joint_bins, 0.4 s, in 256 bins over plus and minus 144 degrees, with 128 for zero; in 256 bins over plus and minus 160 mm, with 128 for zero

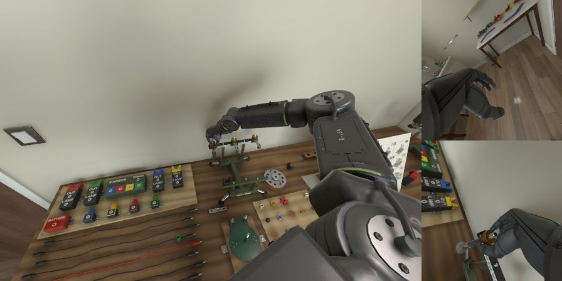R joints 94 58 -121 87 79 -29 22, 588 -325 1019, -2 -1 -100, 96 28 -2, 20, tips 13 17 104, 12 62 105, 6 38 53, -8 35 47, -18 35 43. L joints 109 70 -129 61 67 -73 91, 469 685 1109, -1 0 -100, 8 -100 0, 44, tips 12 -11 105, 20 -67 105, 6 -68 105, -8 -34 55, -18 -33 50. Torso joints 869. Base. Head -30 43. Camera 125 -42 1544, 63 -37 -68, -51 -86 0

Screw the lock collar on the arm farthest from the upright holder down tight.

116 124 146 111 157 107 70 68 127 128 128 128 128 128 128 128 131 128 128 130 128 127 132 128 128 128 128 128 128 128 140 128 128 128 128 128 128 128 128 128 128 128 128 128 128 128 128 128 128 128 128 128
